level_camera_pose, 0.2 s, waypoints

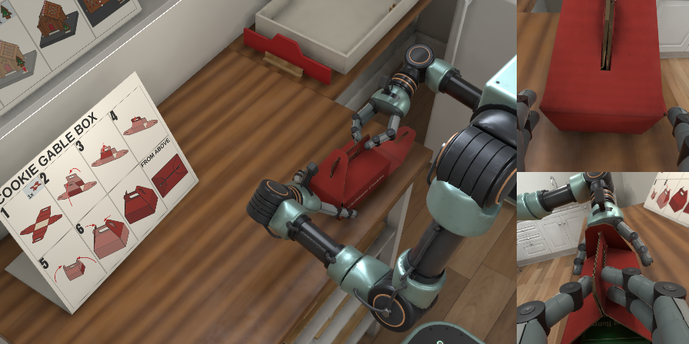R 229 1286 1180, -58 28 -77, -76 17 63, 8, tips 0 -17 145, 12 7 143, -12 11 146. L 144 1356 1083, 54 62 57, 73 0 -68, 126, tips 0 75 145, 12 -74 147, -12 -74 146. Base. Camera 2280, 0 76 65, 100 0 0
R557822545442528423424517563008t500500500i500500500m500500500 L536839521554562557573500432126t500500500i500500500m500500500 B500500500

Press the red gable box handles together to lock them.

R557822545442528423424517563019t500497500i500509503m500507501 L539842524554562557573500432126t500501500 B500500499
